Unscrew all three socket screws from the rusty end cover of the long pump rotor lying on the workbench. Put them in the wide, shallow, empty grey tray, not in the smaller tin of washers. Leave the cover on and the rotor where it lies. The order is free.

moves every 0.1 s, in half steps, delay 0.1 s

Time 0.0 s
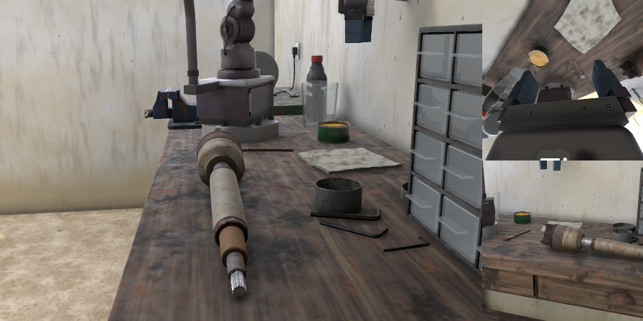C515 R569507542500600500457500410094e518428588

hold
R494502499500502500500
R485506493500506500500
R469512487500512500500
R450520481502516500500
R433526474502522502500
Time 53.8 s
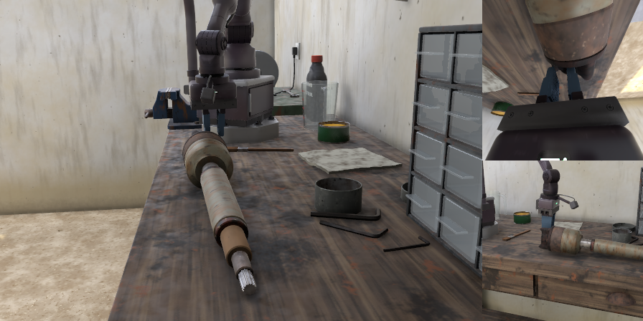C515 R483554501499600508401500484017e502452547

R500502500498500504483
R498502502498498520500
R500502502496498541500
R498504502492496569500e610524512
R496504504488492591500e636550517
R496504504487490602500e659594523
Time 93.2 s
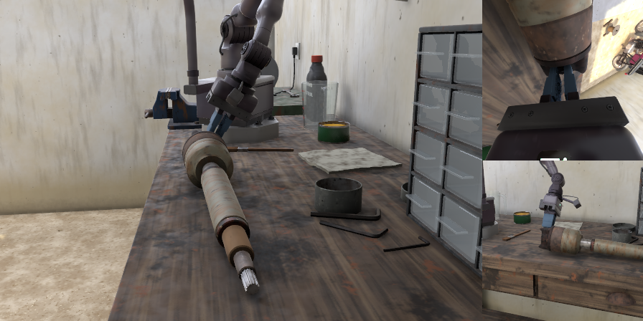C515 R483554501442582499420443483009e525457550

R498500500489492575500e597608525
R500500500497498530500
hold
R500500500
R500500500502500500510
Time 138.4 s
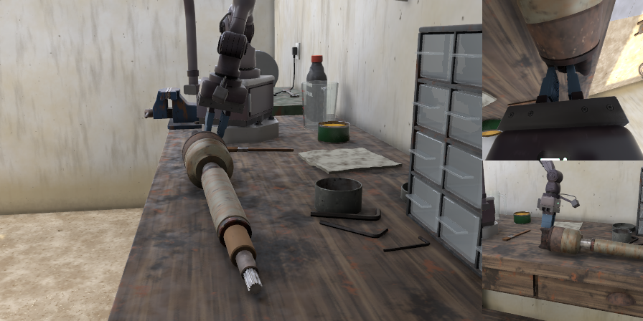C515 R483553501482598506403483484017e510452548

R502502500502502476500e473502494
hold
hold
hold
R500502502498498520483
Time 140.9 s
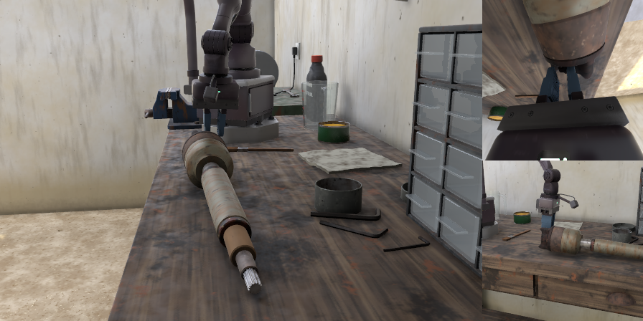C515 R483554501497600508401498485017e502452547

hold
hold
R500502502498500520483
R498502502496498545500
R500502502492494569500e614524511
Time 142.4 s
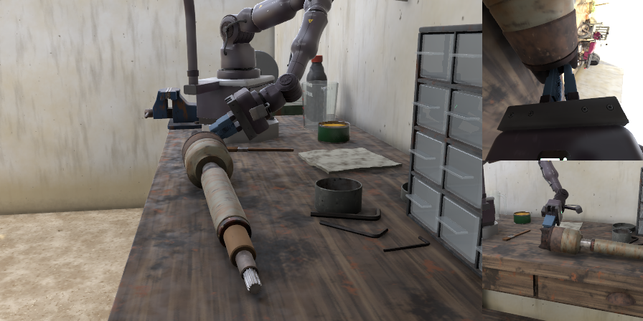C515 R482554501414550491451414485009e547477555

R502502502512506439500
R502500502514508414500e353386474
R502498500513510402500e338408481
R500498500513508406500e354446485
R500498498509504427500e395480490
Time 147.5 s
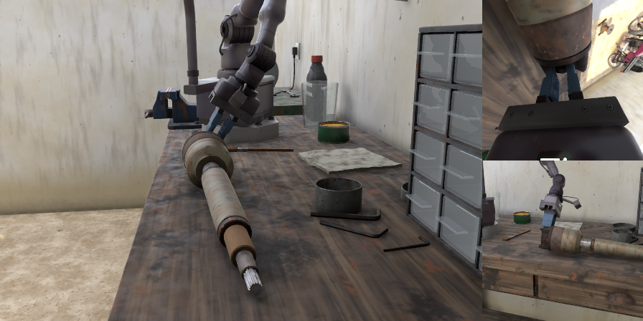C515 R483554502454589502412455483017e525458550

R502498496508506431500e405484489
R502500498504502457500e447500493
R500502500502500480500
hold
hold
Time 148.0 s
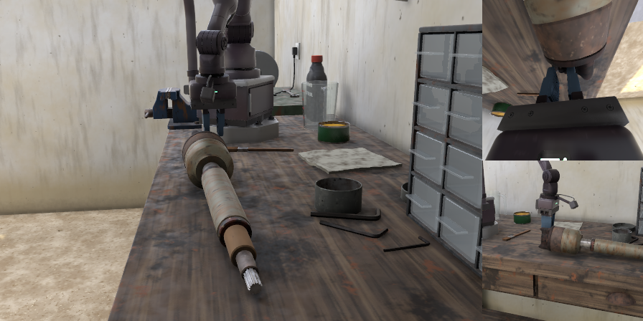C515 R483554501498600508401500485017e502452547

hold
hold
R500502502498498520483
R500502502494496545500
R498502502491494573500e620526513
R498502502489492593500e644556519
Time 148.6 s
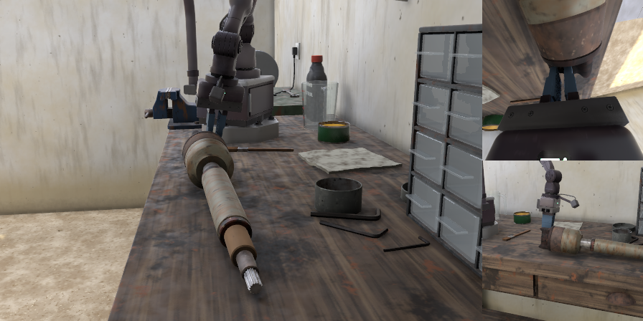C515 R483554501466594503407467483009e518454549

R498504504488492604500e663600525
R498500504486492604500e652634534
R498498502491492571500e591602526
R498498502497498528500e527540510
R496498502
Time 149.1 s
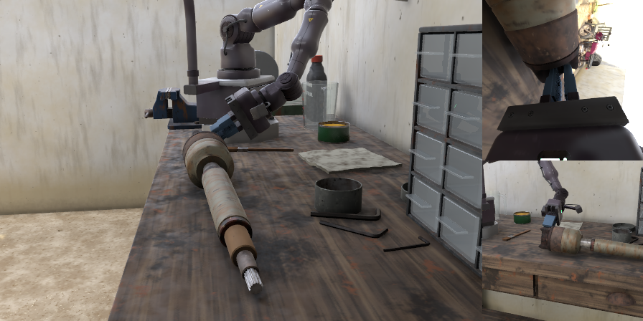C515 R483554501414549490452413486009e547478556

hold
R498498502502500500510
R500498502505502489508
R502500498506504473500
R500502498509506445500
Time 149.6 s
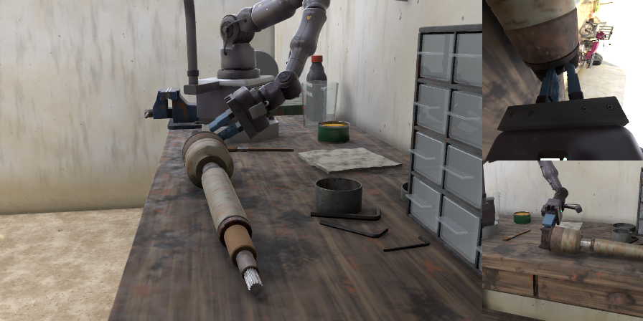C515 R483554502417555492447417484017e546476555

R500500502514508416500
R502498500515508404500e337398477
R500498498513508404500e352440486
R500498498509506423500e388474488
R502500496505504445500e429494491
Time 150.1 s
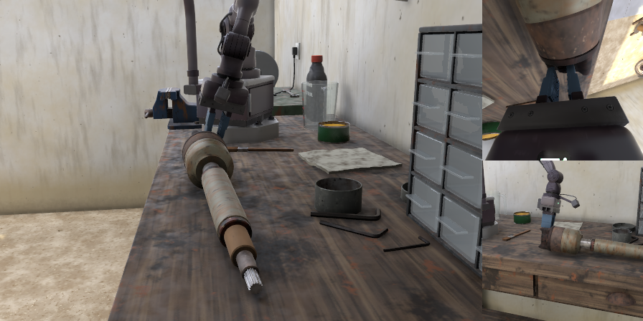C515 R483554502479598506403480484017e512453548

R502502498503502472500e465502493
R500502500501500490500e490502497
hold
hold
R498502502498500520483
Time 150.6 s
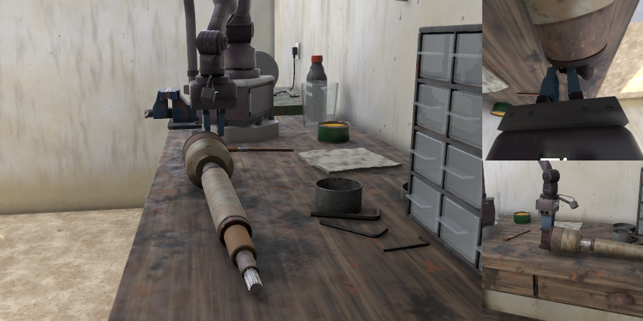C515 R483554501498600508401499484017e502452547

R498502502494498545500
R500502502491494573500e618526513
R498502502489492595500e644556519
R498504504488490604500e665600527
R496500504486490604500e652636534
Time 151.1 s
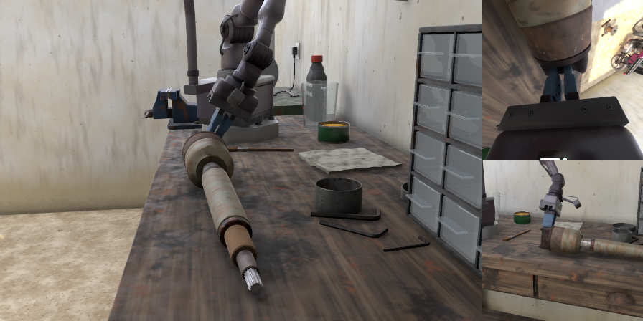C515 R483554501433574496427433483009e536465552

R498498504491494571500e589602524
R498498502497498528500
R496498502
hold
R498498504502502500510
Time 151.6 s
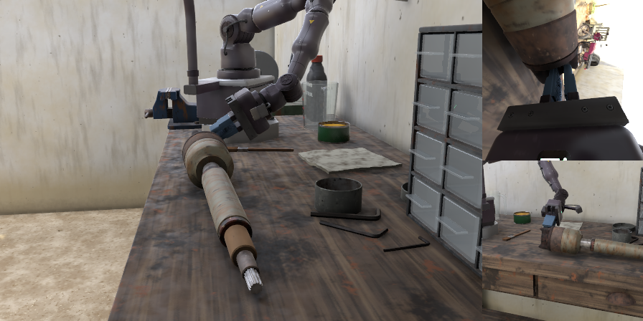C515 R483554501414549490452413486009e548478556

R500498502505502489508
R502500498506504473500
R502502498509506445500
R502500500514508416500
R500498500515508404500e337398477
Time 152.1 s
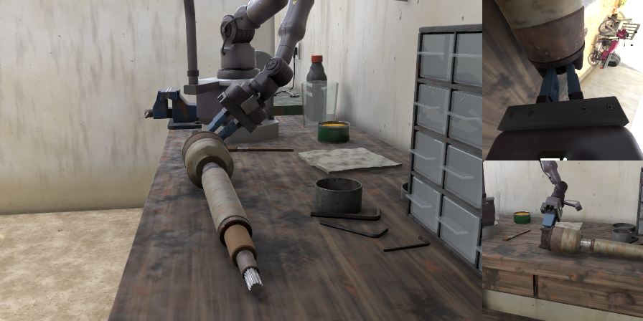C515 R483554502440580499421441483017e529460550

R500498498513508404500e350438486
R502498498509506423500e386474489
R500498496505504447500e431494492
R500502498503502472500e467502493
R500502500501500490500e490502497
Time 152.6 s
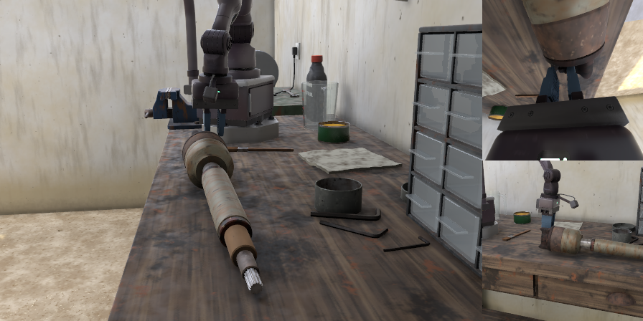C515 R483554501497600508401498485017e503452547

R500502502500500498500
hold
R500500500
hold
R500500500499500508483
R500502500496498526500
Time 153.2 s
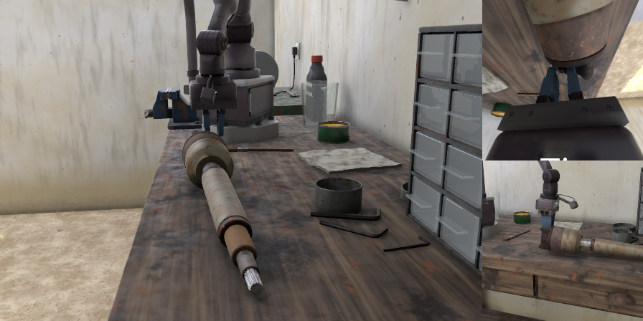C515 R483554501497600508401498485017e503452547

R500502502495496549500e585512508
R498504502491494579500e624534515
R496504502487492600500e653568520
R496504504486490606500e668616531
R498502504487492596500e638634533
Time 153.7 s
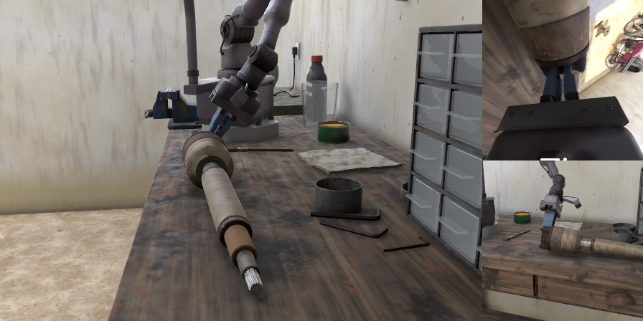C515 R483554501435576496425436483009e529460551

R498500504493496557500e568584520
hold
hold
hold
R500500502505502487510
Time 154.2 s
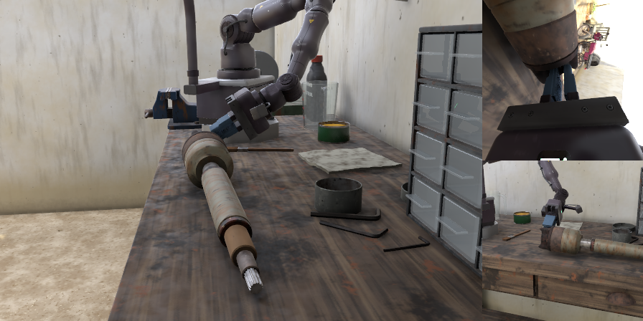C515 R483554501414550490452413486009e548478556

R500500502507504467508
R500500500510508437500
R502500500514510412500e351382470
R502500500515508404500e339408477
R500500500514508408500e354448484
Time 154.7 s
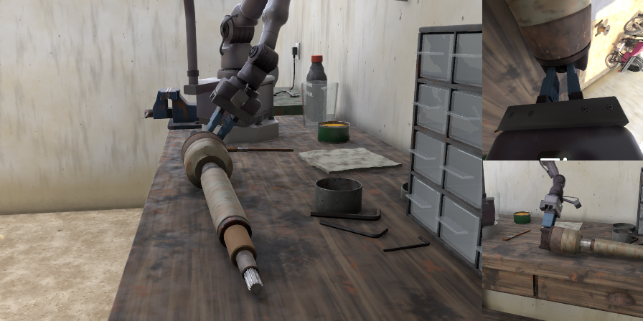C515 R483554502451587501414452483017e527459550

R500500498509506427500e394480488
R500500496505502451500e439498492
R502502500502500476500e473502494
hold
R500500500
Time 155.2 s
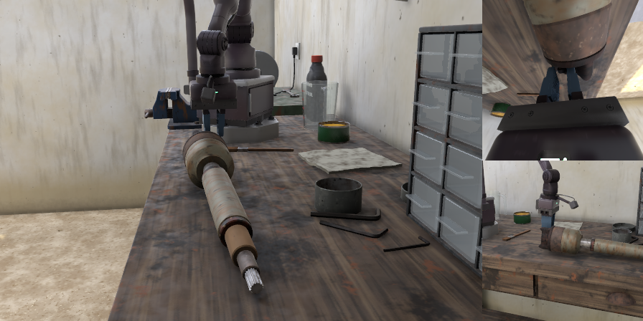C515 R483554501498600508401499484017e503452547

hold
R500500500500500504483
R498502502498500520500
R498502502496498541500
R498504504493494571500e614526511
R498504504489492595500e644556519
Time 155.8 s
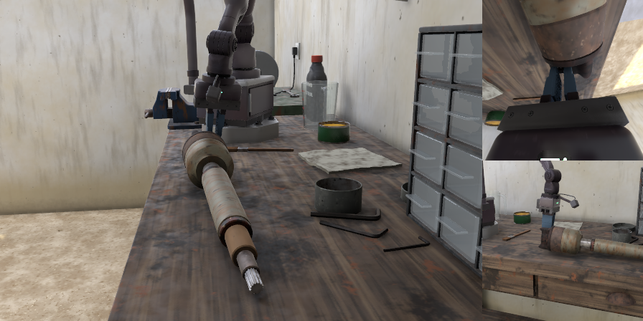C515 R483554501482598506403483484009e511453548

R499506506488490604500e665602527
R497502506486490604500e647632530
R496500504491494571500e582598520
R496500504499498528500
hold
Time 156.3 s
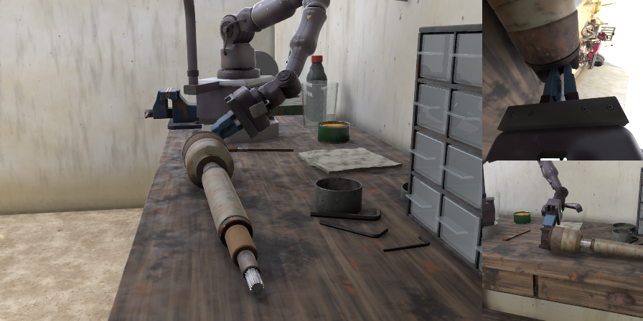C515 R483554501414550490452413486009e547477555

hold
R498500502505504486510
R500500502509506467508
R500500502512506439500
R500500502514508412500e353384472
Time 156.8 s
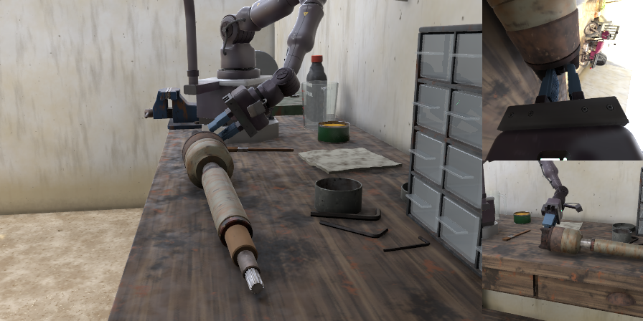C515 R483554501420560493442420484017e542471554

R500498498513508402500e337408479
R500498498513508406500e352448486
R502498496509506427500e392480488
R502500496505504451500e437498492
R502502500502500476500e473502494
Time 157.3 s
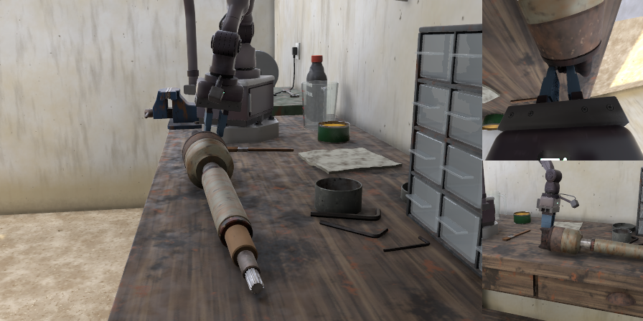C515 R483554501487599507402488484017e506452548

Re492502499
R500500500500500500500
R498500500
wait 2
R500502502
hold
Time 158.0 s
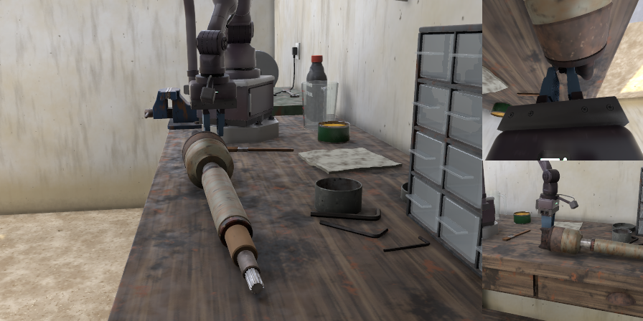C515 R483554501498600508401499484017e502452547

hold
R498502502498498520483
R498502502496498543500
R498504502492496569500e614526511
R498502502488492591500e638552517
R498504504487490602500e661594523
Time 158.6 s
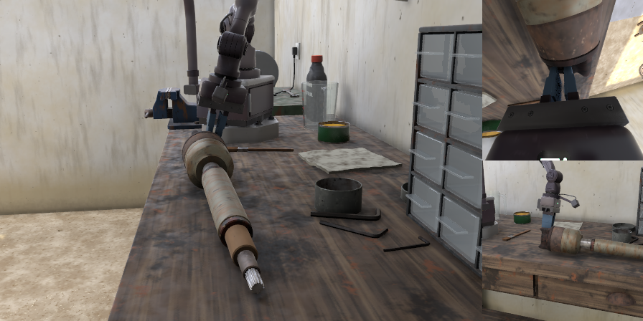C515 R483554501459591502410460483009e525457550

R496502504486492604500e656634532
R498500504491494575500e597608525
R498500504497498532500
hold
hold
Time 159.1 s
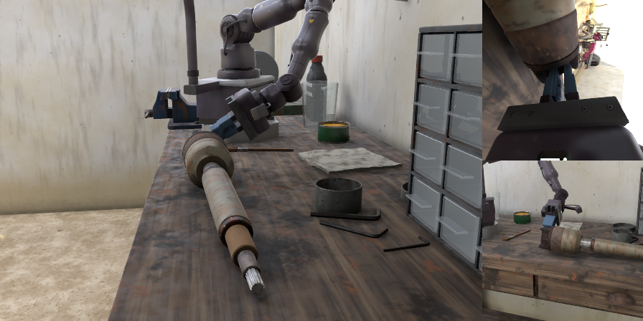C515 R483554502413549490452413486009e548478556

R498500502505502486510
R500500500509504467508
R500500502512508439500
R502498500514510412500e349382470
R500498498515508402500e335406477
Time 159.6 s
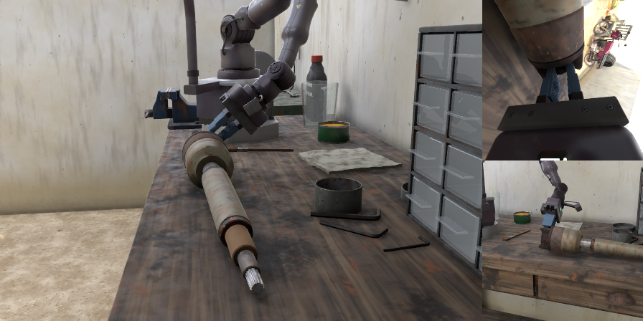C515 R483554502435576498425436483017e527459550

R500498498513508406500e352446486
R502498498509506427500e393478490
R502500498504504451500e437496492
R500502498502502476500e473502494
hold
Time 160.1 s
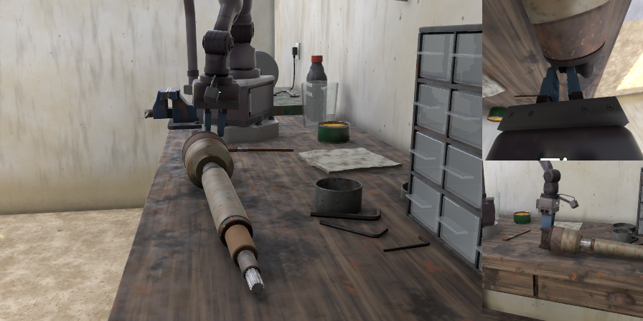C515 R483554501497600508401498485017e502452547

hold
hold
R500502502498498520483
R498504502496496543500
R498504502492494569500e614524511
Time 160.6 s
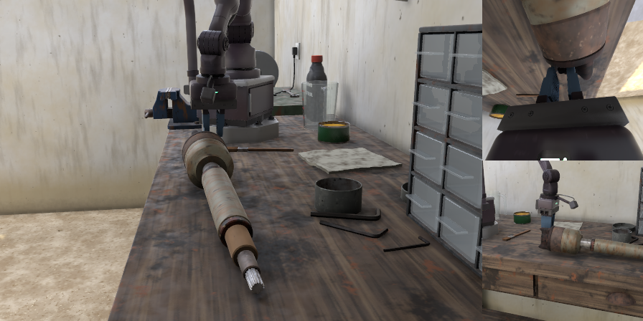C515 R483554501487599507402489484010e510453548

R496502502488492591500e640552517
R498504504487490602500e661594525
R496502504486492606500e656634534
R500500502489494575500e597608527
R498500500495496533500e535548511
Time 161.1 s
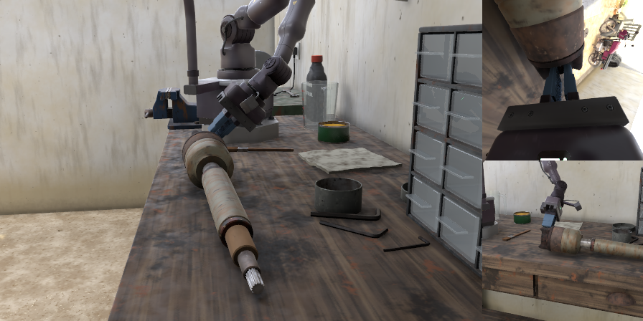C515 R483554502421561494440421484009e543472554

R498500500
hold
hold
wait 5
R498500504
R499500506
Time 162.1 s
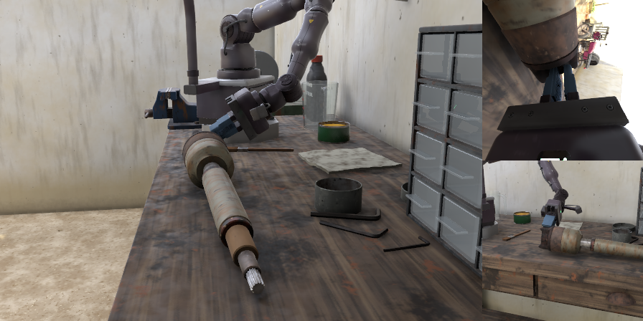C515 R483554502413549491452413485009e547478555

hold
R498500502
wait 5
R502500502
R504502502
R510502501
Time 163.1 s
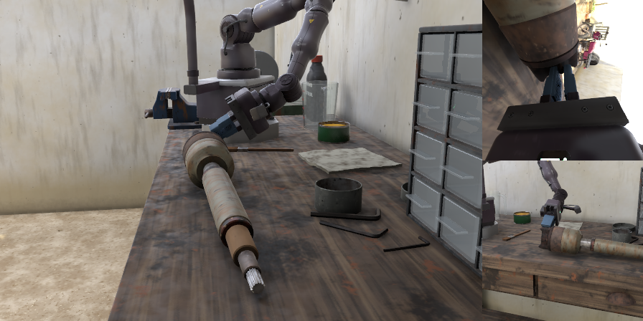C515 R483554503413549491453413485009e548477556

R514504501498502500500
R518504502498504500500
R522506502
R530508503500502500500
R534512503
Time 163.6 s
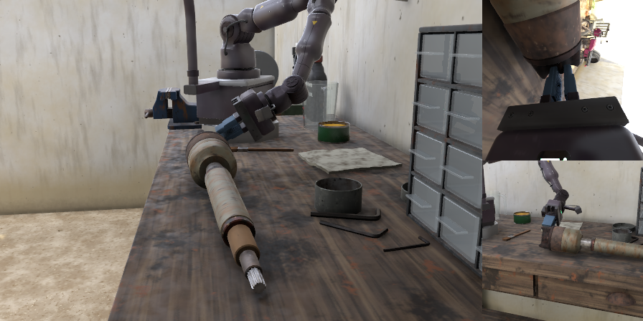C515 R486555504413548493453413487009e549478557

R530510501500502500500
R526510502500504500500
R522510502500504500500
R522510502
R518508500500502500500
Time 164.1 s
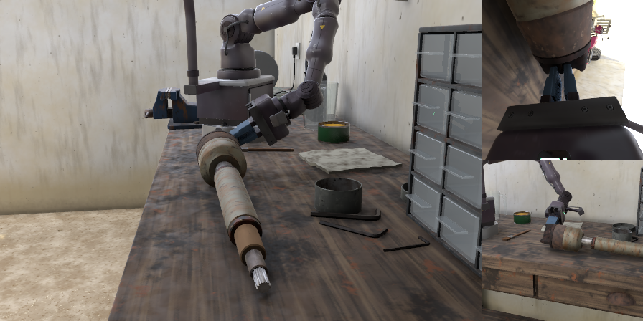C515 R494558504413549495452413488009e551481558

R514506501500502498500
R510504499
R506502499
R504500500
hold
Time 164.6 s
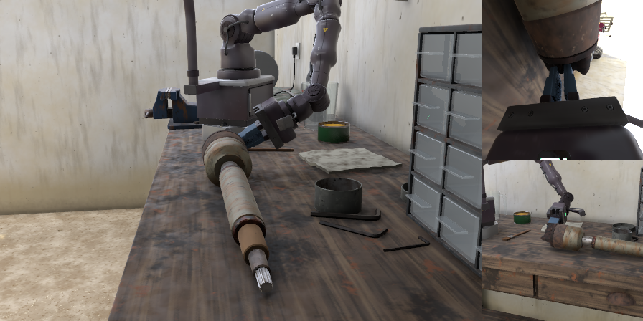C515 R497559505413549497451413488009e551482558

hold
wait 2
R500500504
R501500506
hold
R500500502
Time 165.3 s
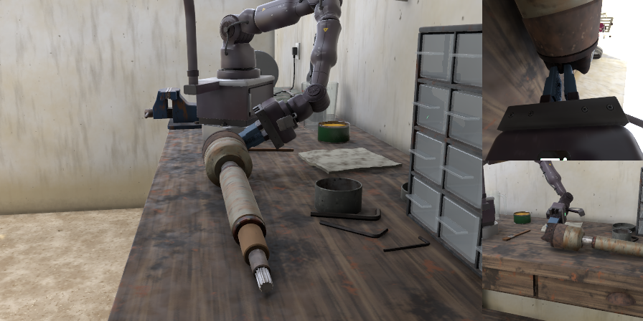C515 R497560505413549496451413488009e551482558

hold
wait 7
R500498500
hold
hold
hold
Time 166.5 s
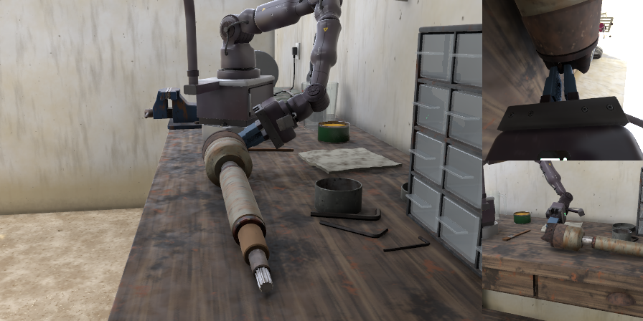C515 R497559506413549496451413488009e551481558

hold
R500498502
R503498506
R507494511
R519488512
R529482511498502500500
R539480506496510496500
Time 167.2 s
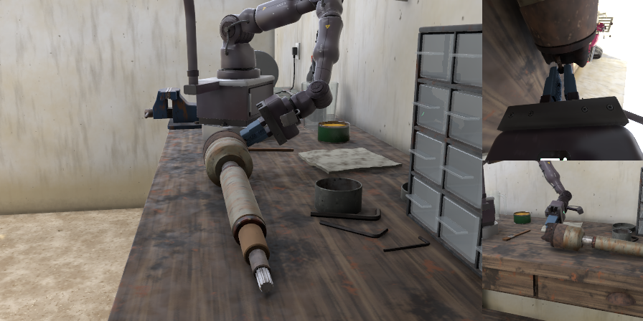C515 R501557508413549496451413489009e553479561

R550478501491518491500
R553480491487530485500
R553484483480540480500
R552488477476548476500
R552492475474552474500
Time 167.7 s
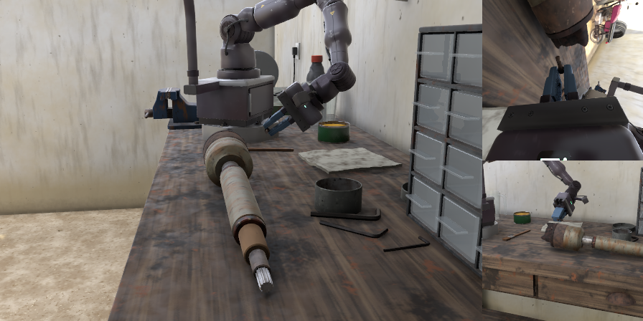C515 R515552505424563514440423519009e549475558

R550494473471552473500
R550492471471552473500
R552490471471554473500
R551492469471554473500
R553492469471554473500
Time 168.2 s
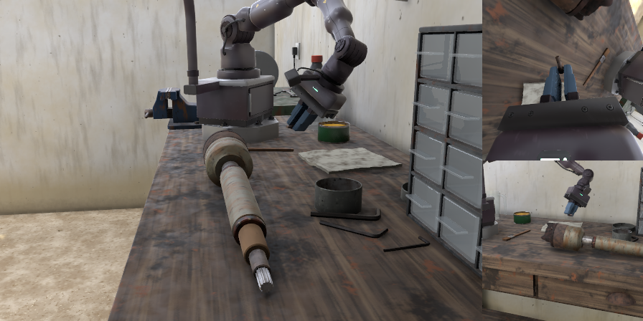C515 R530550497454585525446451568009e542474552

R553492469471552473500
R553494467471552473500
R555500465473554472500
R557508461471554473500
R558516458471552473500
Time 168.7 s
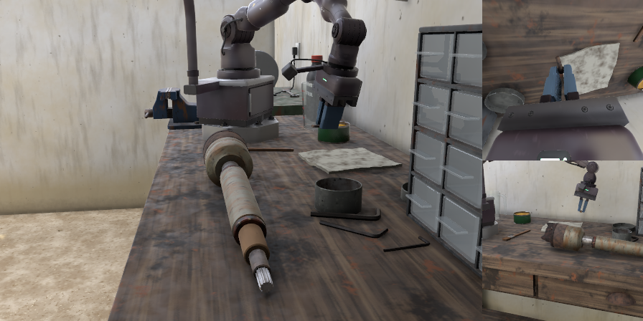C515 R544549489487598517476480595009e538473550

R560522458471552473500
R560526456471554473500
R560528456471554473500
R560528456471552473500
R560528456471552473500
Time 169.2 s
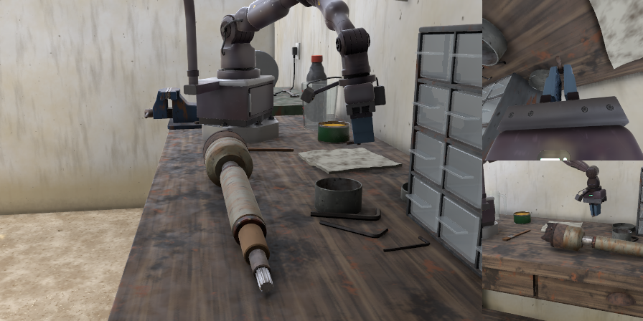C515 R560555477516598489526506596009e539475549

R558526456472552475500
R550522459474548476500
R543520466476540480500
R530514477483528486500
R519508486489516491500
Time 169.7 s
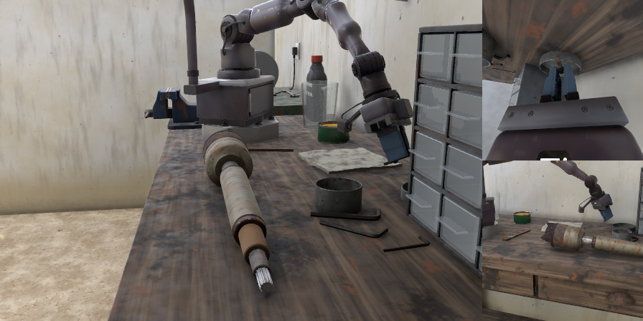C515 R574561467525587458567516573009e544483551

R507504493496508496500
hold
hold
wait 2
R503500488496500498500
R503500472491500495500
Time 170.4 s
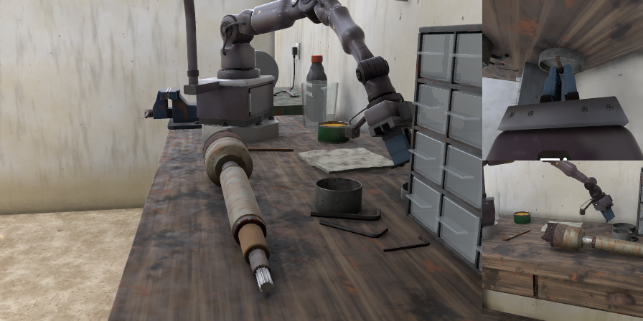C515 R576562465525585454571516569009e545485551

R506502455485500491500
R509504443481500490500
R511516449481500488500
R510524461481500488500
R510526475485500491500
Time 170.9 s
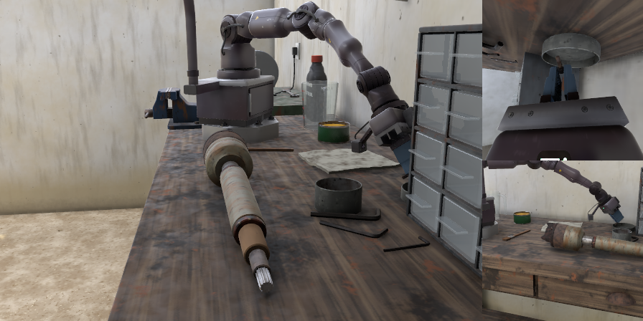C515 R578563454532576443572519566009e540496546

R507526485489500495500
R503520492
R502510496
R502504498
hold
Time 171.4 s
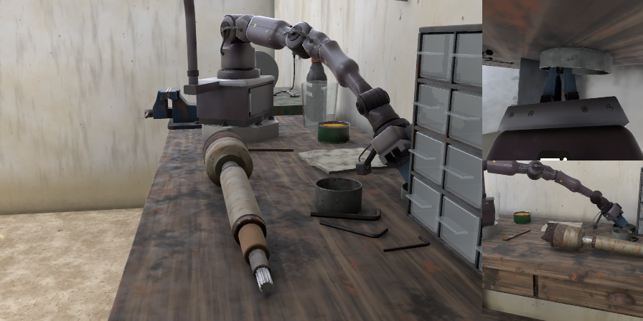C515 R580569449535570437573521565009e537506544

hold
R500502502
hold
hold
R500502500500500500510
